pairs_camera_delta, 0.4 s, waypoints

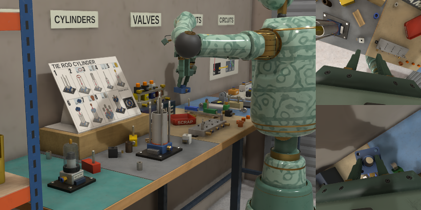R 138 -117 2436, -23 85 47, 79 -12 61, 36. L 110 -130 1782, 0 98 20, 43 -18 88, 44. Base. Camera 506, 0 -98 -20

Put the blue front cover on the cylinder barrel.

R: position x=+19 y=-57 z=-155 rotation rx=+0.2 ry=+19.6 rz=+3.7 grip=-36 | L: position x=+1 y=+0 z=+0 rotation rx=+0.1 ry=+0.0 rz=+0.0 | base forward=+0 left=+0 turn_left=+0.0
